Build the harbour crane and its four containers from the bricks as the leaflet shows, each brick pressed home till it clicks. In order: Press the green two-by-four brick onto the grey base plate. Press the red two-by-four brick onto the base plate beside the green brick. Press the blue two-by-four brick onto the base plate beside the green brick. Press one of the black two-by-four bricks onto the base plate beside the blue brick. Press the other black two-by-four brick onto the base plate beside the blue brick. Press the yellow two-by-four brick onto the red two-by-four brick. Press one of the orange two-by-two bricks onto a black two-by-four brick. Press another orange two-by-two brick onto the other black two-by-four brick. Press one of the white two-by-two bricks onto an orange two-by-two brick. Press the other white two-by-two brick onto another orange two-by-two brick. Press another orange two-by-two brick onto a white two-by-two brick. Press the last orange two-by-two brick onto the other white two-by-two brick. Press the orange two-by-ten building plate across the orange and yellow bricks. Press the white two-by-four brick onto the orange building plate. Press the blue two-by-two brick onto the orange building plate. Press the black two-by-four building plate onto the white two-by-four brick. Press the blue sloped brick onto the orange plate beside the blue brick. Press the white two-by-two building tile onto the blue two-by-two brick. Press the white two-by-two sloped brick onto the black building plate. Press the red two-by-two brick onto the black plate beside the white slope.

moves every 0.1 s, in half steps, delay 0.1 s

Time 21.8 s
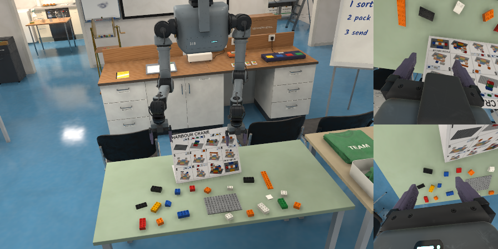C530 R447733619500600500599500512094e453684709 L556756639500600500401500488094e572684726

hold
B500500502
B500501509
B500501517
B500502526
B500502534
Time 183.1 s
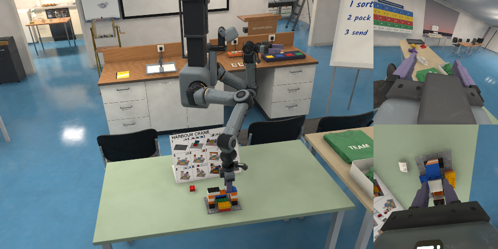C530 R537783572500600500513500401038e564681632 L642645740591498458458497409094e605734783

R503464511500486500506
R508468526500468500500
R511480540500448500500
R510492549500438500500e522490537
R511500551500436500500e519482538
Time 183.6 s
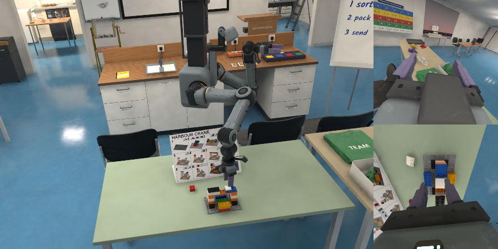C530 R538777578500600500536500407044e568679639 L642645740591498458458497409094e605734783

R512506550500434500500e522498540
R511512551502434501500
R510522553502434501500
R511534551500434500500
R510552549500438500500
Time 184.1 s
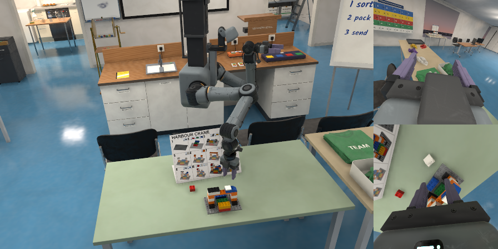C530 R541779592500600500585500447044e575680650 L642645740591498458458497409094e605734783

R510568544500444500500
R508574533500460500500
R503572518500478500500e502546501
R501558506500490500500
R500540500
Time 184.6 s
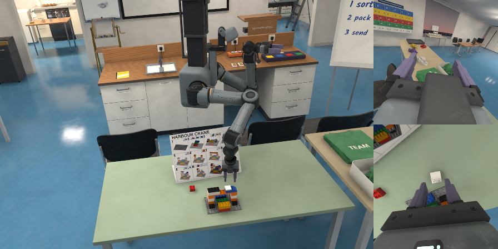C530 R543797602500600500599500488044e579694657 L642645740591498458458497409094e605734783

R502520501
R500506500
hold
hold
R500500500
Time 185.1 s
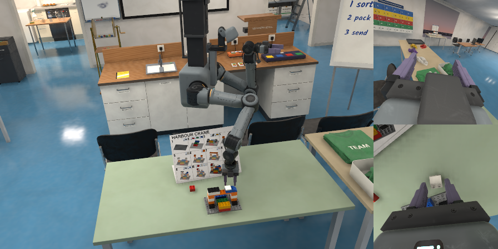C530 R543803602500600500599500489044e578698656 L642645740591498458458497409094e605734783

hold
R500510500
R500524500
R500532500500502500500
R500528500
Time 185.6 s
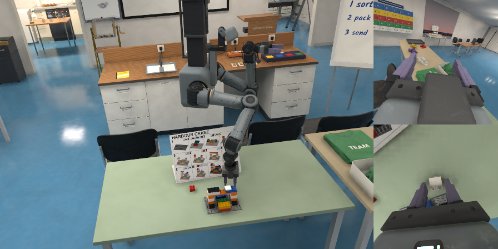C530 R543806602500600500599500489044e578700656 L642645740591498458458497409094e605734783

R500520500500500500460
R500510500500500500460
R500504500500500500460
hold
hold
